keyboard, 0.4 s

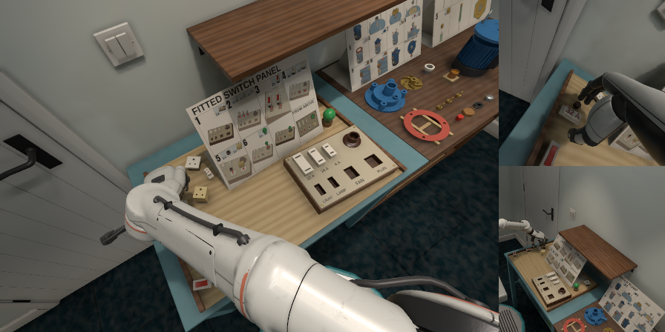R -286 625 258, -1 100 3, -43 -3 90, 78, tips 22 17 177, 34 116 178, 9 116 178, -14 57 94, -30 55 84. Base. Camera 701, -8 85 51, 100 9 0

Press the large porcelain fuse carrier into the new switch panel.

> a1 f2 s1 x1 thumb 0 1 0 index 0 -2 0
